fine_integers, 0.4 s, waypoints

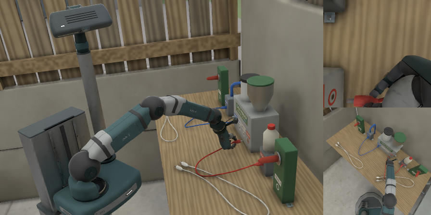R 229 750 876, 0 87 -49, 15 -48 -86, 4, tips 16 33 124, 17 58 126, 6 45 63. Base. Camera 997 -512 1780, -64 64 -42, 74 67 -11
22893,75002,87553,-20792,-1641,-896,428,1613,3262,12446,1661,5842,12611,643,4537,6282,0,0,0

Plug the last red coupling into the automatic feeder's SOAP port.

24264,76462,87185,-20681,-1250,-1024,0,1807,4857,11947,1897,4151,11955,640,4547,6285,-4,0,2
